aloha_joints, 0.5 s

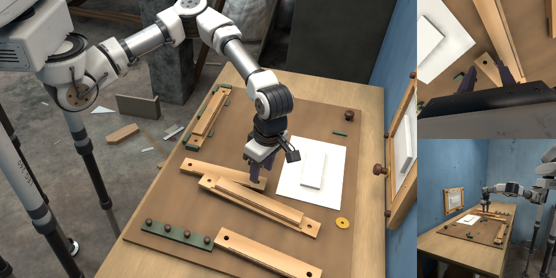R joints -43 105 96 105 76 82 -22, 717 -76 926, -3 3 -100, -62 -78 0, 48. Torso joints 635. Base. Camera 652 -685 1594, -8 73 -68, 100 9 -2
[-0.745, 1.830, 1.684, 1.837, 1.329, 1.437, -0.385, 0.43, 0.635, 0.000, 0.000, 0.000]

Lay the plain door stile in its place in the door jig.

[-0.617, 1.839, 1.714, 1.796, 1.294, 1.425, -0.719, 0.43, 0.635, 0.000, 0.000, 0.000]
